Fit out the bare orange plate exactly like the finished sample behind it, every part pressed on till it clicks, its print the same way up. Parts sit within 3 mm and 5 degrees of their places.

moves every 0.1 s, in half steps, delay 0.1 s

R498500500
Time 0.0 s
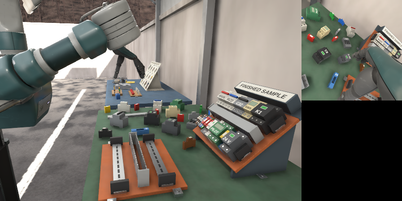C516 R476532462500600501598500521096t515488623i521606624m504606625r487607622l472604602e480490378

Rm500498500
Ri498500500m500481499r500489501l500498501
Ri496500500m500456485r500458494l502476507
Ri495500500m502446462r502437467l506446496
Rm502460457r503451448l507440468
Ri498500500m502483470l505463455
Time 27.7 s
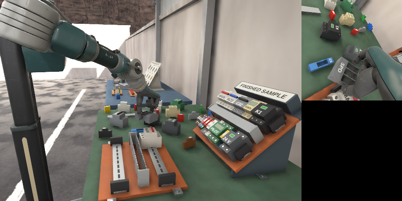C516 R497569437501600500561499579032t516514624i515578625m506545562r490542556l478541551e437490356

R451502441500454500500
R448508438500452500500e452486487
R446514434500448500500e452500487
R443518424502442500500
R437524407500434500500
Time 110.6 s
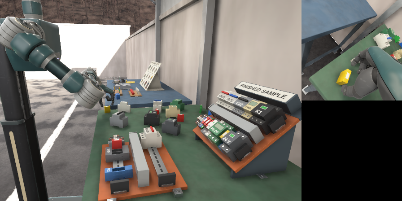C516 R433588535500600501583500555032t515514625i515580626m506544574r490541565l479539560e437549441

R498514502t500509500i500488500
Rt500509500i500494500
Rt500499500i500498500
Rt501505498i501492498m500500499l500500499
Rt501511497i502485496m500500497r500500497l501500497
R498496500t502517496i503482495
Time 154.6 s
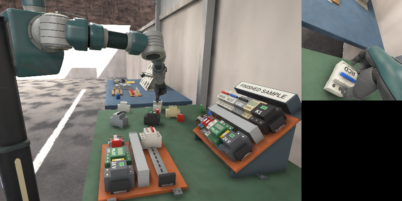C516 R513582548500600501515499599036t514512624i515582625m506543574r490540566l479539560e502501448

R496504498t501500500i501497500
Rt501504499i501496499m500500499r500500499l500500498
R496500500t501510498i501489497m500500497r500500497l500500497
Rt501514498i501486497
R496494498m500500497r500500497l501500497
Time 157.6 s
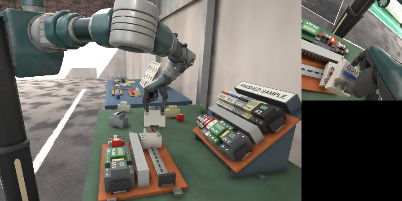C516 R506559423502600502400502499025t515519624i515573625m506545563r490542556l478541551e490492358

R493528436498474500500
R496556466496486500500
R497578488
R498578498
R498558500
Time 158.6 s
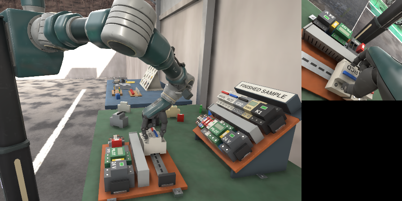C516 R505579408501600501402501479025t515519624i515573625m506545563r490542556l478541551e489493357

hold
R498496502
hold
hold
hold
R497504508502500502500
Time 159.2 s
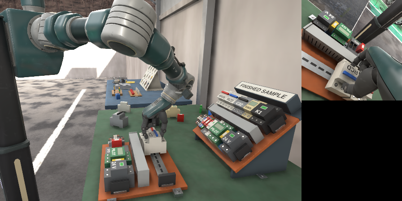C516 R505579408501600501402501479025t515519624i515573625m506545563r490542556l478541551e489493357

R496512517504500502500
R495522513
R496528504
R498530498500500500500
R498536496
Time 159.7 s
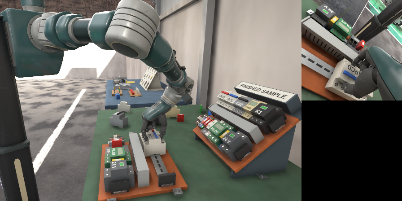C516 R505582411500600503402501479025t515519624i515573625m506545563r490542556l478541551e491494359

R498534498
R500532498
R502522500
R502512500
R500502502
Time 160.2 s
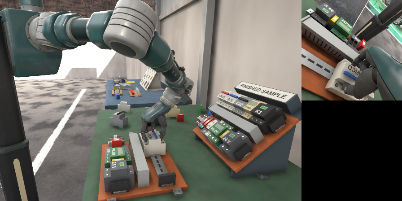C516 R504583411500600503402501479026t515518624i515572625m506545563r490542556l478541551e491495360

R500492502
R498492502
hold
hold
Rt501508499i501491499
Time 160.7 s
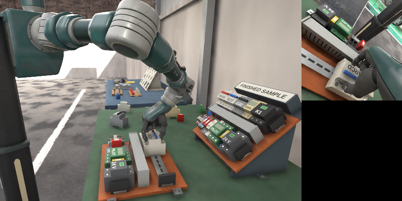C516 R505582411500600503402500479025t515520624i515574625m506545563r490542556l478541551e491495360

R498494500t499500500i499500500
Rt500499500i500501500
R496490500t500499500i500501500
R496474502t500498500i500501500
R497460506500502500500t500497500i500502500
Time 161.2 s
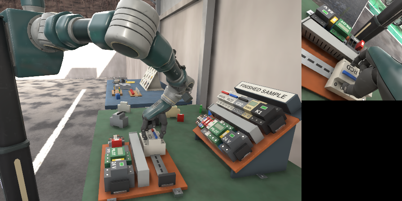C516 R505580411500600503402500479029t515517624i515577626m506545563r490542556l478541551e490494359

R499462526500512500500t500492500i500508500m500499504r500500503l500499501
R500474552500524500500t500487500i500513500m500498507r500499504l501498505
R505486590500538500500t500485500i500515500m500498507r501497505l500499504
R506496616500548500500m500500506r500499505e540510552
R507502632500554500500m500500505r500500504l500500502e541508562
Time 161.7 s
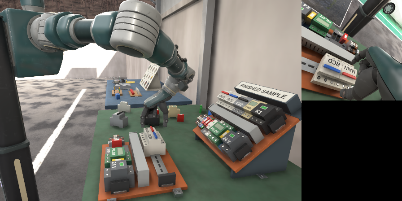C516 R506574425500600503400500499050t515502625i515592626m506543570r490540561l478540555e493495362

R508504634500556500500r500501503e540508566
R506508634500558500500r500500502
R506508634500558500500r500500502l501500502
R506508634500558500500
R506506634500558500500
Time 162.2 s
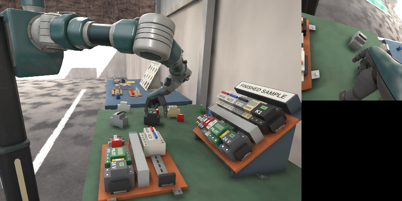C516 R508575463500600501415499553055t515499624i515594626m506543574r490540566l479540558e504498383

R506506634502558500500l500500501
R506508634502558498500e519508574
R506508634502558498500l500499501e518500582
R506508634500558498500e515496591
R507508630500556498500e509494594
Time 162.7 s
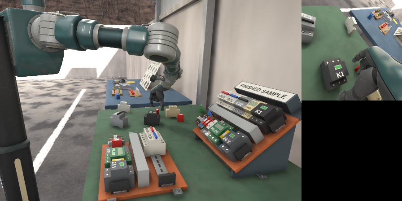C516 R510577495499600501448499585055t515499624i515594626m506543574r490540566l479539559e508500399

R506506620502552498500e505488596
R503502594502540498500
R503502564502528498500
R502498532502516498500
hold
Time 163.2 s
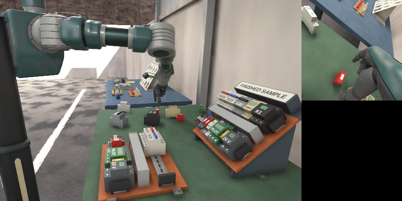C516 R512578520499600501482499598055t515499624i515594626m506543574r490540566l479539560e509497421

hold
hold
R496500500
hold
hold
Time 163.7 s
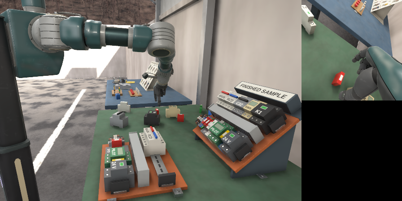C516 R512578520500600502483498599055t515499624i515594626m506543574r490540566l479539560e509496422

R496502498
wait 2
R496498500
hold
R496508500t500506500i500496500
R496524500t500511500i500491500
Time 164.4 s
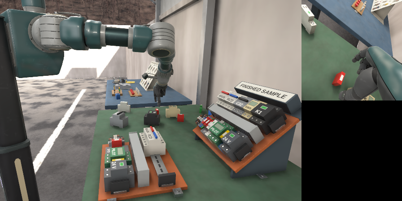C516 R512578520500600502483498598055t515499624i515594626m506543574r490540566l479539560e509497422

R496540500t500512500i500490500
R496546500498500498500t500511500i500490500
R496542500t500511500i500490500
R496532500t500510500i500490500
R496520498t500509500i500488500
